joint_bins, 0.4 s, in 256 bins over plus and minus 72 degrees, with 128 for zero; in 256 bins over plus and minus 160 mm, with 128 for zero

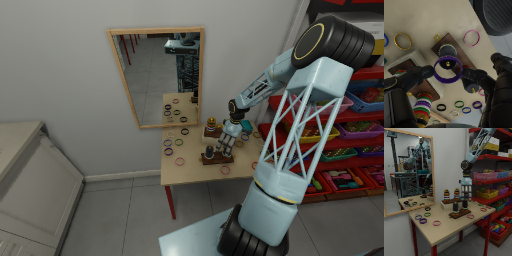R joints 52 39 30 117 -33 34 -123, 564 -270 162, -1 2 -100, -55 84 2, 52, tips 0 -39 163, 30 95 176, 0 37 166, -30 94 176. Torso joints 541. Base. Camera 17 175 955, 66 -24 -71, -34 -94 0

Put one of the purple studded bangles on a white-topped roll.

126 130 126 128 126 126 130 63 128 128 128 128 128 128 128 128 128 128 128 128 128 128 128 128
